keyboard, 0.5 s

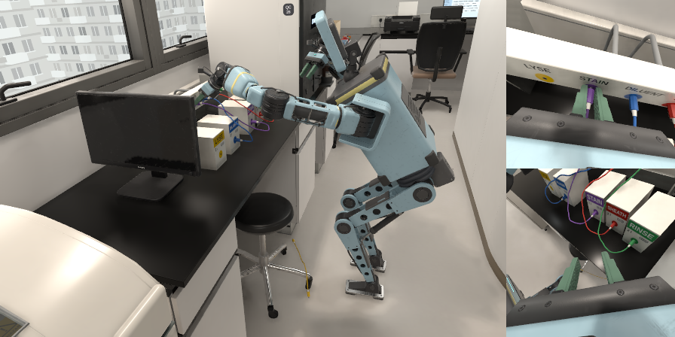R 237 420 1817, -61 69 -38, -53 0 85, 40. L -283 463 1617, -71 66 25, 34 1 94, 13. Base. Camera 1504, -3 45 89, 100 6 0

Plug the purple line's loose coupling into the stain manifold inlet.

L> d2 f2 i2 j7 x13
